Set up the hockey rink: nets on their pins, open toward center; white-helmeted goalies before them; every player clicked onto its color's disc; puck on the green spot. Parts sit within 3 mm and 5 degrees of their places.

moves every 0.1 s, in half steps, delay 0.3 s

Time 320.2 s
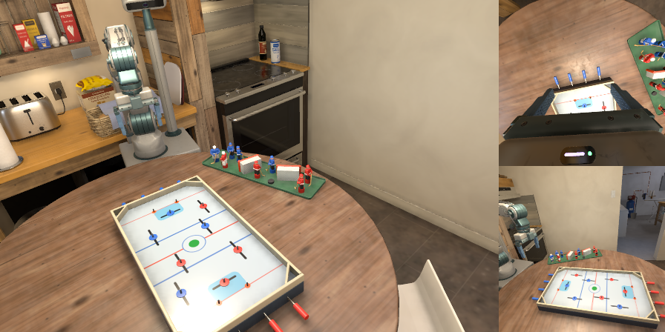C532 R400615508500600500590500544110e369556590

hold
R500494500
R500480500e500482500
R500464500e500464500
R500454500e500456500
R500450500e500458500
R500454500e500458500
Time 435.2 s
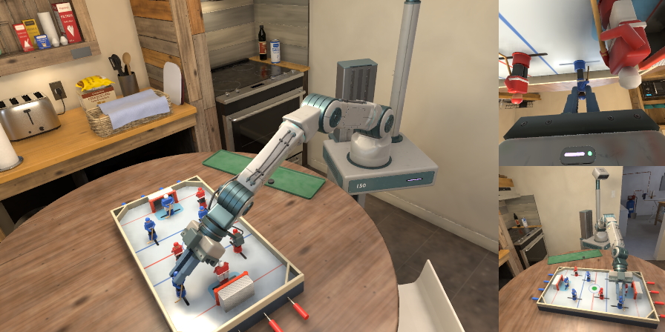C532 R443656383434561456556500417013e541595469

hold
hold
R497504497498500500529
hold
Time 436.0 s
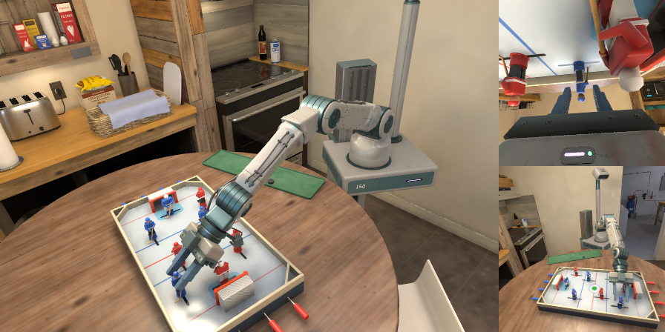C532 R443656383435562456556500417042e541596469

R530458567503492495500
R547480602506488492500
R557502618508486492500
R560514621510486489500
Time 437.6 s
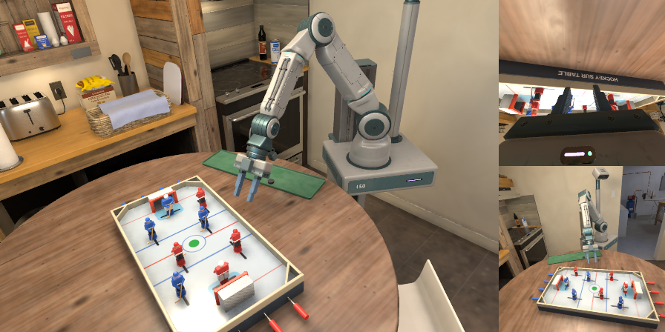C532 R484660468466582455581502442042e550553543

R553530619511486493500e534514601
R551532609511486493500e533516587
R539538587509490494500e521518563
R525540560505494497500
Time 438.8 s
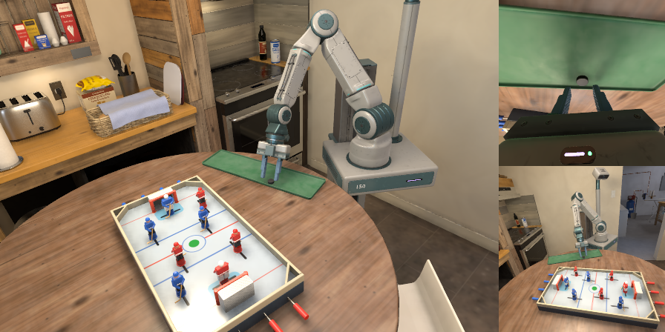C532 R504674508480590461590501456042e559558574

hold
hold
R500500498500500500478
hold
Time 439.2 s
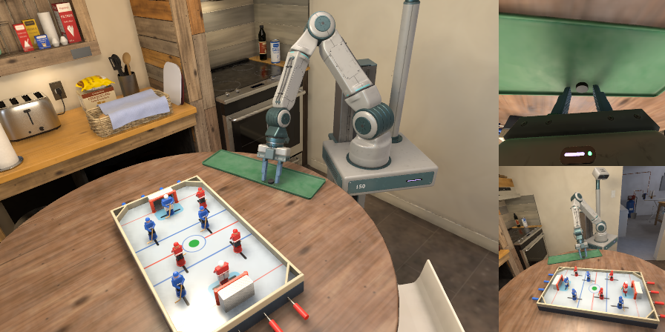C532 R504676508482591462590500457042e557559574

hold
hold
hold
hold
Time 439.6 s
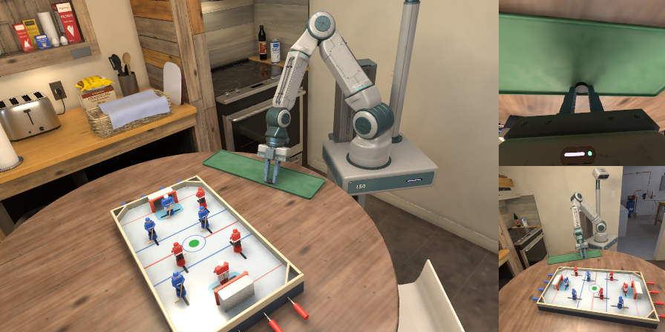C532 R504676508482591462590500457022e557559574

R494470491
R484440477
R465432449
R446440420
R433452401
R432458397e441512442
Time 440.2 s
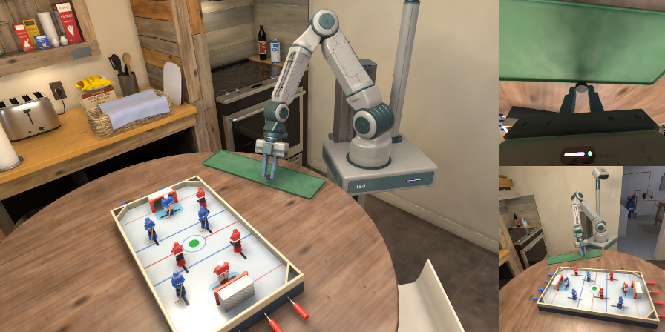C532 R501666503482591462590500456022e559557572

R432462397e437518441
R431466399e438522437
R428466398499500502500e441528434
R430466397
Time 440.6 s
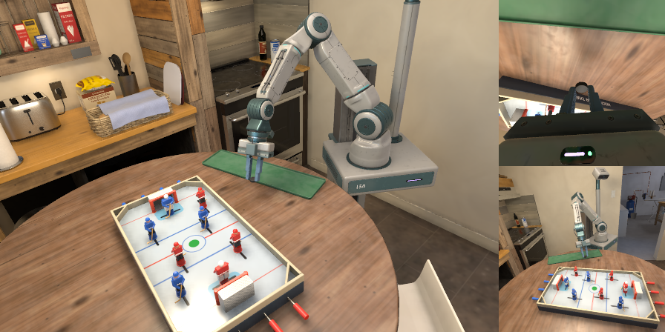C532 R485657481482591462590500457022e547559560

R430466397
R430466397
R430470397
R429476400
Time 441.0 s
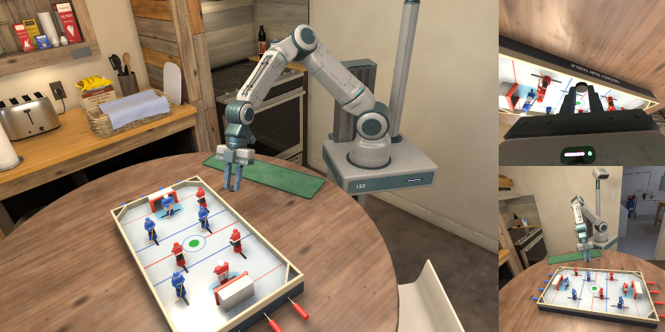C532 R470650459482591462590500457022e534566544

R431498401
R434524407e455584408
R448556428
R464578453
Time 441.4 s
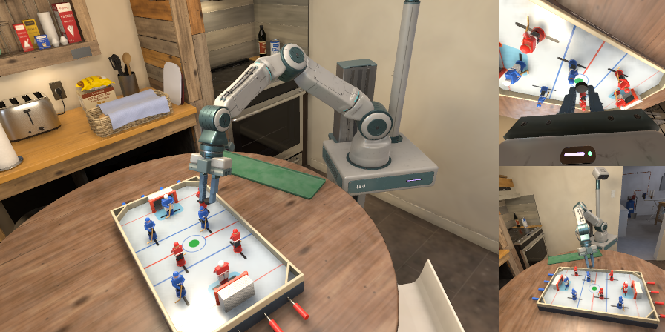C532 R454646437482591462590500457022e523579524

R480580476
R492568492
R496538501
hold
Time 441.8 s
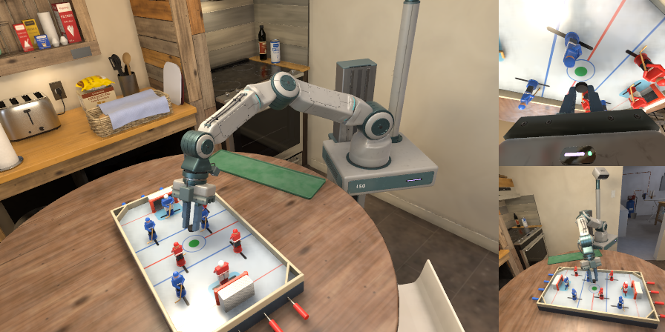C532 R446660425482591462590500457022e516594511

R500500502
hold
R500500500
hold
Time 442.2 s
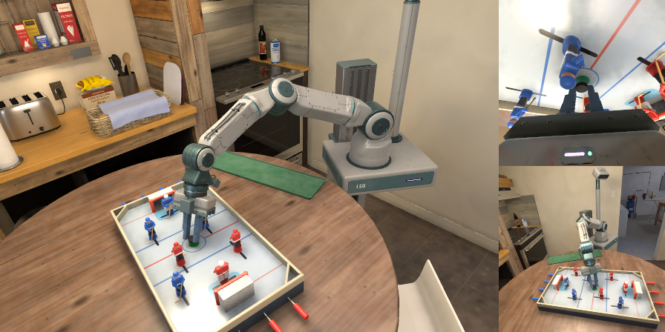C532 R446665425481591462590501457022e515596511

R502502500
R504504501
R504506501
R502508500
R500512500
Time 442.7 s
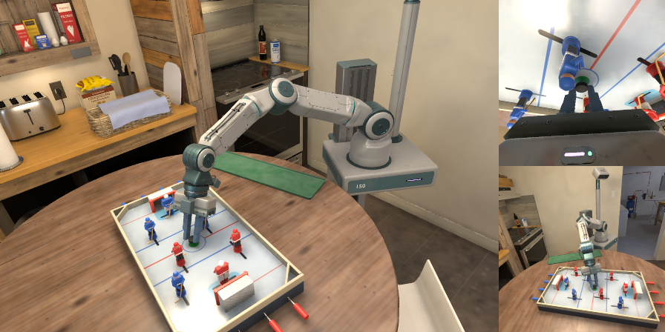C532 R446666425481591462590501457022e515596511

R500512500
R500512500
R500512500
R500500500
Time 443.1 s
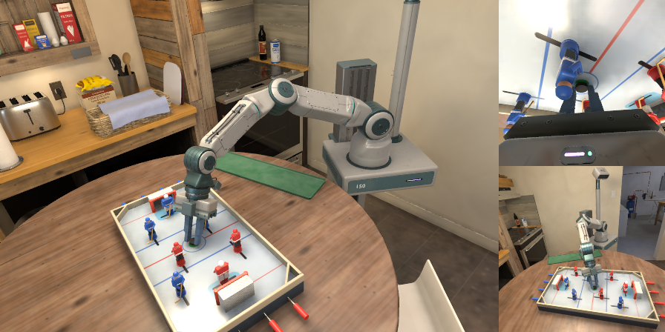C532 R446668425481591462590501457022e515597511

hold
hold
hold
hold
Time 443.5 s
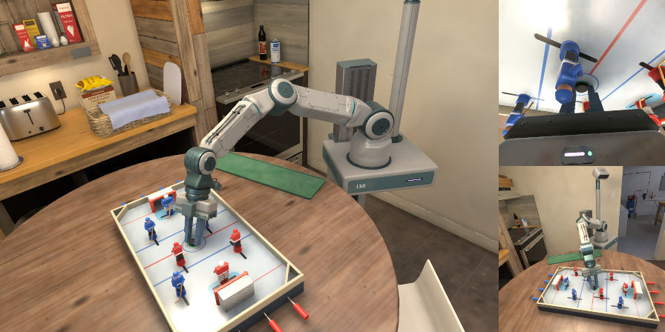C532 R446668425481591462590501457023e515597511

hold
R500500500500500500520
hold
hold
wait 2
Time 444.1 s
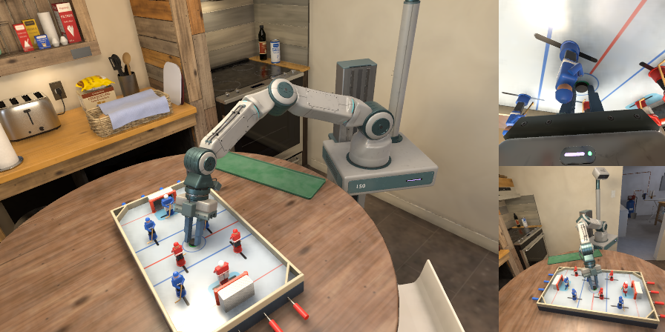C532 R446668425481591462590501457042e515597511

R502476500
R502444501
R502410501
R502388501
R520386514
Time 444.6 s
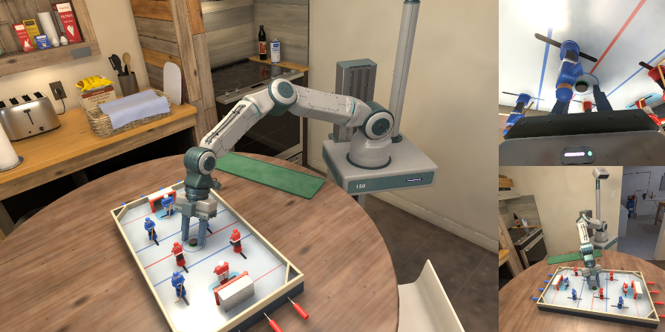C532 R446665425481591462590500457042e516594511

R547398532e532428548
R570418551
R582442560
R579462555
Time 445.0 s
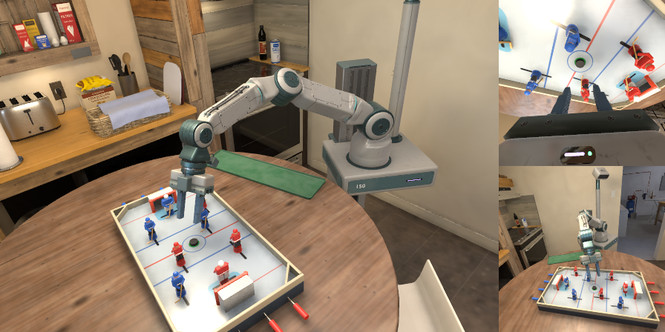C532 R449642427481591462590501457042e522582515

R565474546
R540486528
hold
hold
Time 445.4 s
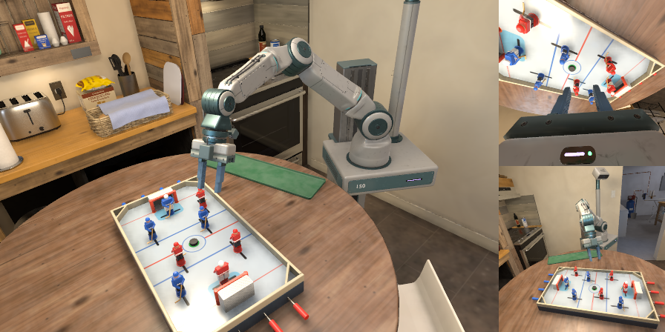C532 R467629440481590462590501457042e534565530

R500502500
hold
hold
hold
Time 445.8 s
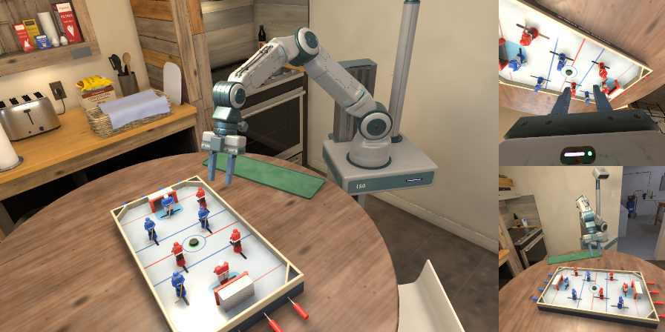C532 R469629441481590462590500457042e535564531

hold
hold
hold
hold
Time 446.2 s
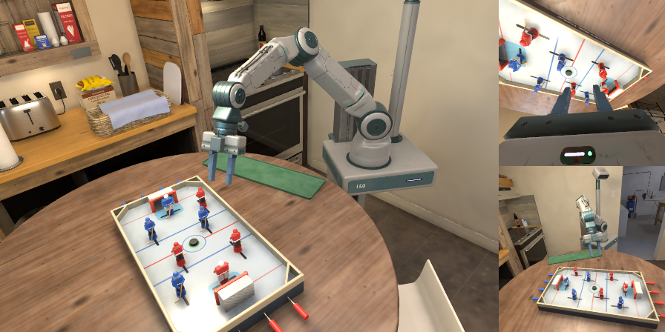C532 R469629441481591462590500457042e535564531

hold
hold
hold
hold
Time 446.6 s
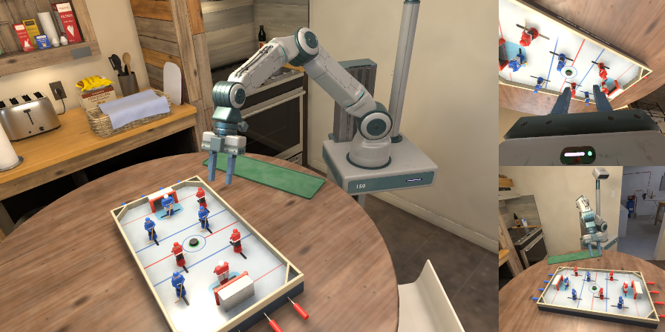C532 R469629441481591462590500457042e535564531

hold
hold
hold
hold
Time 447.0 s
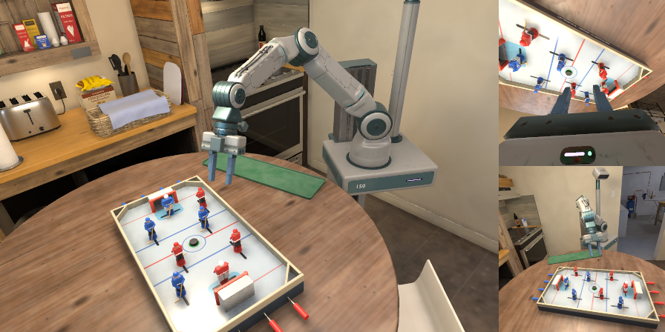C532 R469629441481591462590500457042e535564531

done
